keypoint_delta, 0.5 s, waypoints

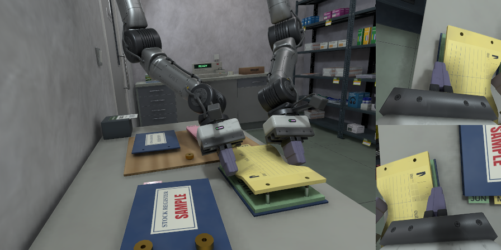R 76 221 457, 20 76 -62, -98 12 -18, 0. L 229 225 485, 2 76 -65, -98 -12 -17, 0. Base. Camera 1119, -2 25 97, 100 7 0

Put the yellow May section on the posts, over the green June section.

R501510500498500500498500500 L499510498494499499502501501 B500500500
